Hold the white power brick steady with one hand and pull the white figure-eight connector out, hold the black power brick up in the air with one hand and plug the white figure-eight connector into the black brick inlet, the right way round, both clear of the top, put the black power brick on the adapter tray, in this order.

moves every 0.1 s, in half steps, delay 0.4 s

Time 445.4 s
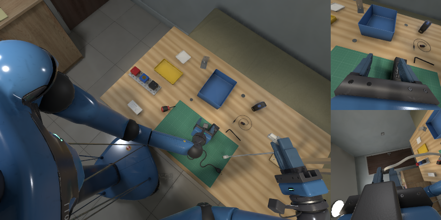C573 R577613264482513598504599488020e536667202 L563736303544559568584500445072e460690284

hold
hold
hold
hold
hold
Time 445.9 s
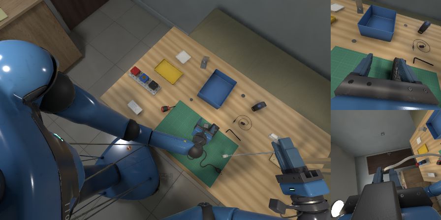C573 R576613265482513598504599488020e536667203 L563735303544559568584500445072e460690284

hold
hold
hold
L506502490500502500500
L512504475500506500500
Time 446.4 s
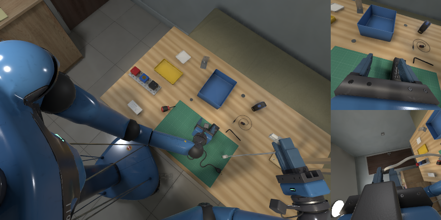C573 R576613265482513598504599488020e536667203 L563735303544559568584500445072e460690284

L523508453500514500500
L530512439500518500500
L526514450500514500500
L515516472500508500500
L508524490500504500500
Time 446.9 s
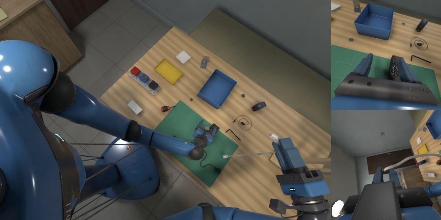C573 R576613265482513598504599488020e536667203 L566737297548559565581500441072e462689282

L504530500
L503530503
L501530503
L501520503
L500508500
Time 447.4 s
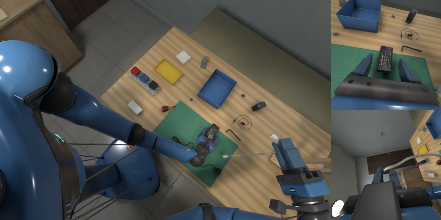C573 R576613265482513598504599488020e536667203 L571743290553558562576500435072e467685279

hold
hold
L499500502500500500461
hold
hold
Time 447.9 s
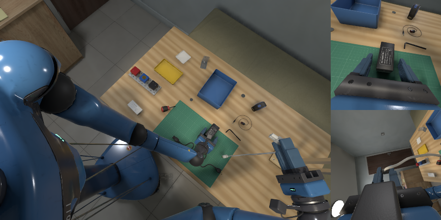C573 R576613265482513598504599488020e536667203 L571747290553558562576500435072e469684278

hold
hold
hold
hold
hold
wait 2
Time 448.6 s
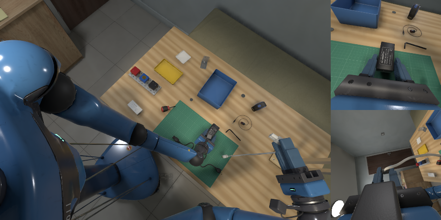C573 R576613265482513598504599488020e536667203 L571747291553558562576500435045e469684278

L500492500
L500482500
L500462500
L500448500499500497500
L500450500496504488500
L499458502492508476500
L499464504486514460500
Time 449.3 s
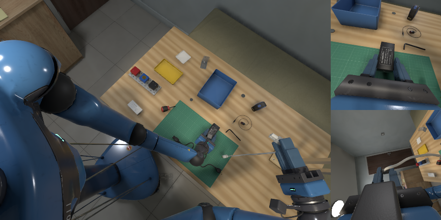C573 R576613265482513598504599488020e536667203 L571743291553559562576500435044e467685279

R497502501 L498466506479520449500
R497512503 L493466506474524445500
R496524505501500498500 L491464505473526449500
R495540507503500499500 L490464503473526453500
R494554509503500499500 L490466503473526459500
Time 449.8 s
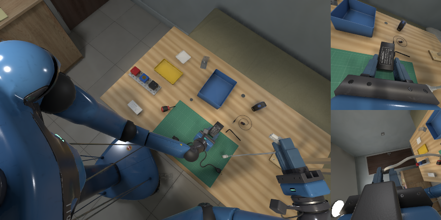C573 R576613265482513598504599488020e536667203 L571731291577544545561467428044e451694285

R494564510503500497500 L490468503473528466500
R491570512 L488466504471530469500
R490572513 L485466505472532472500
R490572513 L485464505473532475500
R490572513502502501500 L485462505472532478500
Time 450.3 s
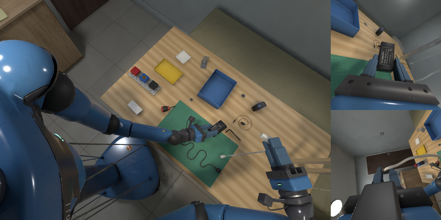C573 R575626267482511598506599490020e528675203 L569723292597520517526432431044e433698293

R493574512 L485464505473534481500
R493574512 L484466502474536483500
R493574512 L484464502474538485500
R491572512 L481468503476540491500
R491572512498500499500 L481468503479542494500
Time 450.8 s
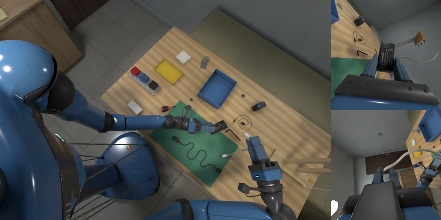C573 R572648271483509598505599491020e516684203 L564713294598495480486413453044e429699295

R493574512 L482470502481546499500
R493574512497500501500 L480470501482550502500
R490572513 L478470502484552507500
R490574513497500501500 L477470504487556512500
R491572512496500500500 L477472504489560517500
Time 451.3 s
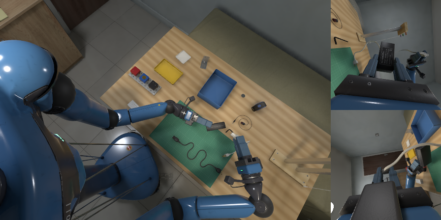C573 R570669274483510598506599491020e507690203 L559704295581483444468407482044e436698299

R494566510496500500500 L477472504492562520500
R494554509 L477474504495558524500
R495540507497500501500 L480478503497550525500
R497522503 L487486501497534518500
R498510499498500499500 L494490500498518510500
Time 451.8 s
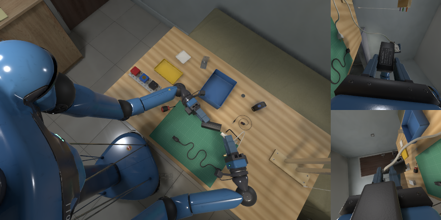C573 R568687278483512598505599488020e501692203 L552698296548484414478403507044e455691311

hold
hold
L501498498498500499500
hold
L500498500
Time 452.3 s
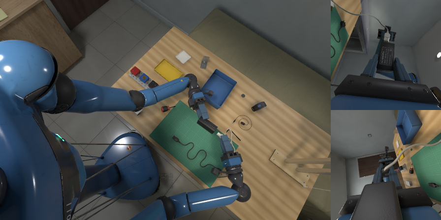C573 R568694279483514598505599487020e500692204 L549695297524487404496401512044e466685317

hold
hold
R490500503503498499500
R484502507503496499500
R486502508
R491502507
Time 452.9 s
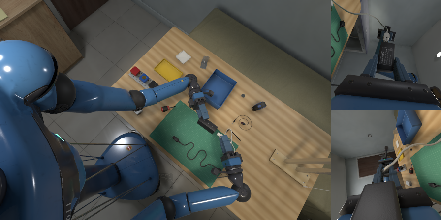C573 R568693279483514598505599487020e500692204 L549695296524487404496401513044e466684317

R494500504
R497500503
R499500504
hold
R500498504
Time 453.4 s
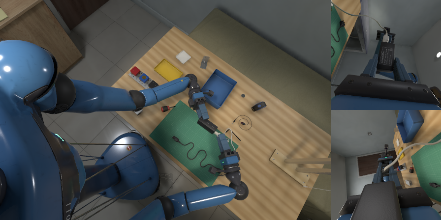C573 R565694280481513597505599488020e499693204 L549695296524487404496401513044e466685317

R500500504
R501500503
R499500504
hold
R495500502
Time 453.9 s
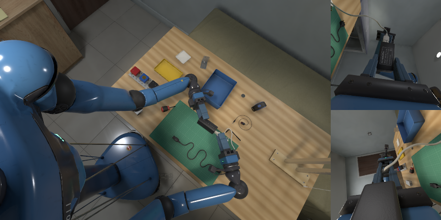C573 R565694281481513597505599488020e499693204 L549695297525487404496401513044e466685317

R495500502
R495500502
R496500500
hold
hold
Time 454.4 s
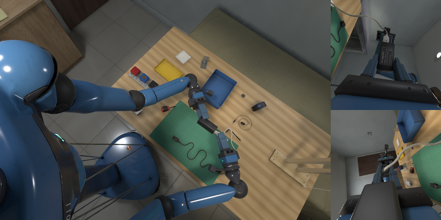C573 R565694282481513597505599488020e498693204 L549695297525487404496401513044e466685317

R493500506
R488502508 L501498496
R486502509 L502498494
R485502511 L505496493
R487500512 L507496492
R487502512 L511496489
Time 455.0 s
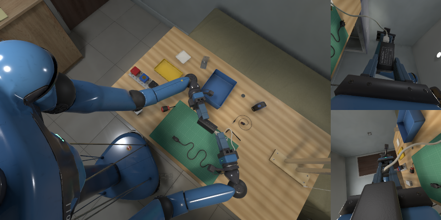C573 R564694282482513597505599488020e497693204 L549695297524487404496401513044e466684317

R484502513 L514496486
R481502516 L515496484
hold
R484502513
R487502510 L508496490
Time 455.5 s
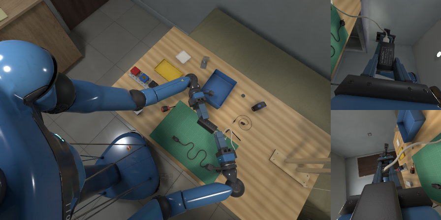C573 R563695283483513598505599488020e496694204 L549695297523487404496401513044e467684317

R491500507 L505496493
R497500503 L501498496
R503500497 L499498497
L496498499
R503498497
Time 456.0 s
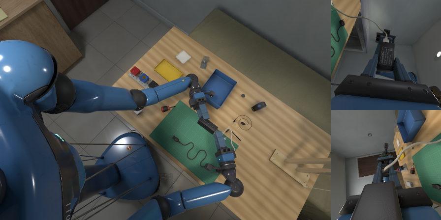C573 R562694283483513598505599488020e495694204 L549695296523487404496401513044e467684317

hold
hold
hold
hold
R500500500500502500521
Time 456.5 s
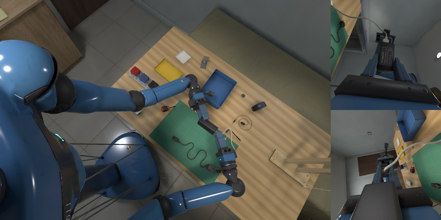C573 R563695283481513597505599488020e497694204 L550695296525487404496401513044e466685316

R497500501
hold
hold
R499500497
R499498491
R502494473
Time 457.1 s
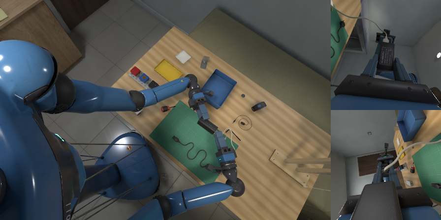C573 R562695283481513597505599488021e496694204 L549695296525487404496401513044e466685316

R503492454
R505492444
R504494446 L499500504501500498500
R502494462500498500500 L493506519508494490500
R500496483 L484514537514486482500
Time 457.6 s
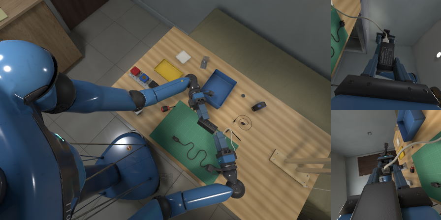C573 R563694277482513597505599488041e496694202 L549695296524487404496401513044e466685317

R500498496 L474522561524476473500
L466530581532470467500
L462534591537470465500
L460534592541470467500
L462534592541472471500
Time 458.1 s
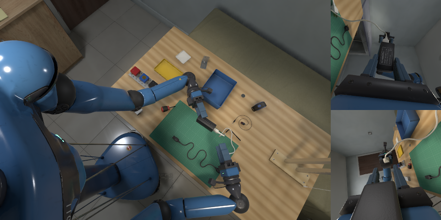C573 R564693269481513597505599488041e496694200 L546698304533494406482402500044e460687318

L461536594543472474500
L460536596544474476500
L460536596544478481500
L460534596543482484500
L458536597544482487500
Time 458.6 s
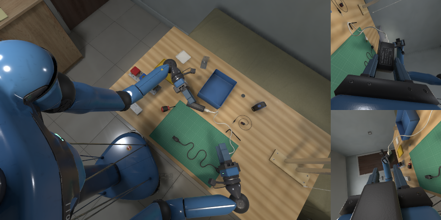C573 R564693269481513597505599488041e496694200 L535708331560516422461420454044e445692318

L458536597545484490500
L458534595543488493500
L458534595542492497500
L456536597541494499500
L455534598540496503500
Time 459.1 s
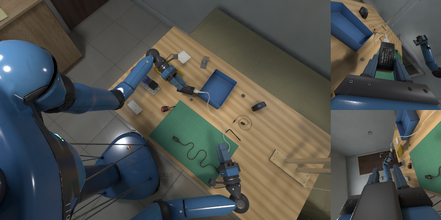C573 R563693269481513597505599488041e496694200 L524718355575533443463450422044e438693321

L455534594537500504500
L458530585532502506500
L465526572526502506500
L477516549517502505500
L486506525509502504500
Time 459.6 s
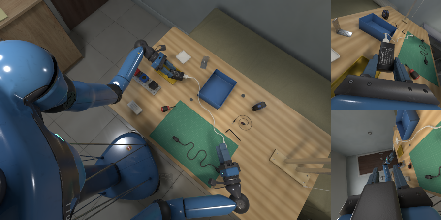C573 R563693269481513597505599488041e496694200 L511729385578552465466488407044e436690331

L496500509
hold
L501498498
hold
hold
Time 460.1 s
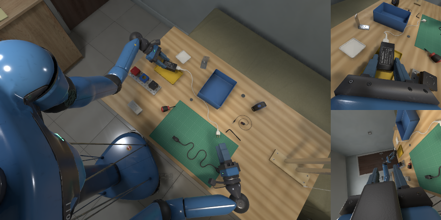C573 R563693269481513597505599488041e496694200 L505733397575560472465500406044e436686338

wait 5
L500506500
L501518498501500498500
L500536496
L498550493
L500548496
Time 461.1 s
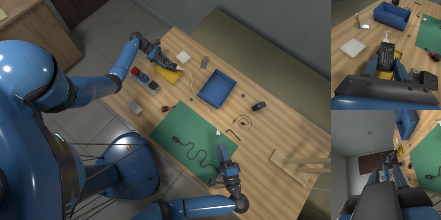C573 R563693269481513597505599488041e496694200 L505733397575560472465500406044e437686338

L499538497
L498522499
L498510499
L500504500
hold
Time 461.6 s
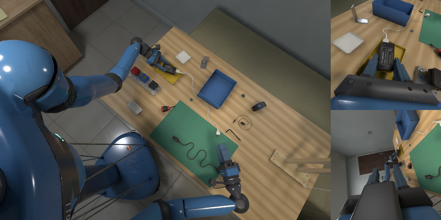C573 R563693269481513597505599488041e496694200 L505745395576559472465500406044e437685340

hold
hold
hold
L500500500500500500500
hold
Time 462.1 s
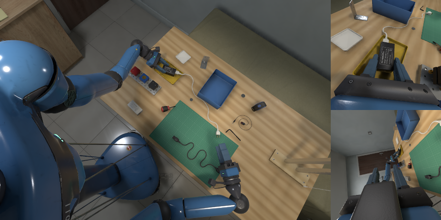C573 R563693269481513597505599488041e496694200 L505747395576558472465500406044e437684341

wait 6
L500500500500500500518
hold
hold
hold
L500498500
L500494500
L501488498502500501500
L499474497
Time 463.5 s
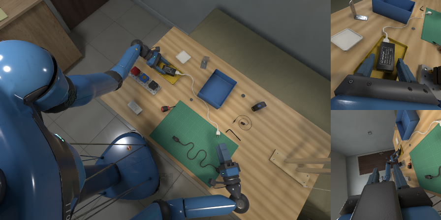C573 R563693269481513597505599488041e496694200 L505747396576558472465500406062e438684341

L496458500
L485444505
L475434509
L469426514
L468428511498500499500
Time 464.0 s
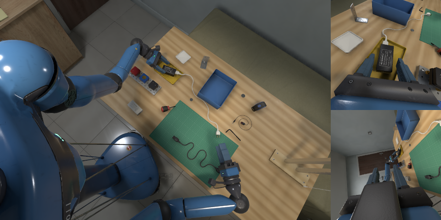C573 R563693269481513597505599488041e496694200 L505741395576559472465501406062e437686338

L476448508
L486472503
L495488502
hold
hold
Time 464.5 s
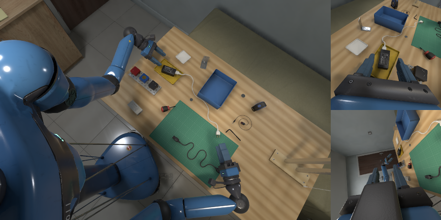C573 R563693269481513597505599488041e496694200 L497723398576559472465501406062e433687337

hold
hold
hold
hold
hold
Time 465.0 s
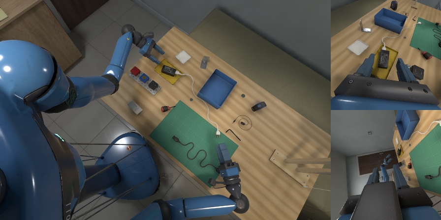C573 R563693269481513597505599488041e496694200 L496722399576559472465500406062e433687337

hold
hold
hold
hold
hold
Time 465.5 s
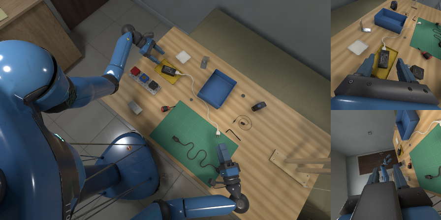C573 R563693269481513597505599488041e496694200 L496722399576559472465500406062e433687337

hold
hold
hold
hold
hold
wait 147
done
